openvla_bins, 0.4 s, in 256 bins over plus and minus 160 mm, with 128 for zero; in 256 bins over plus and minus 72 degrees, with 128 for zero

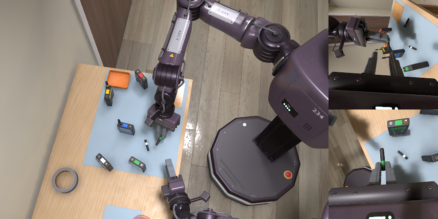R -10 96 1189, -8 71 70, -86 -40 31, 9. L 16 193 1095, -23 -73 65, 1 66 75, 26. Camera 1302, 0 -37 -93

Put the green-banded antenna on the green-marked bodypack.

133 149 94 114 91 83 0 128 128 128 128 128 128 60
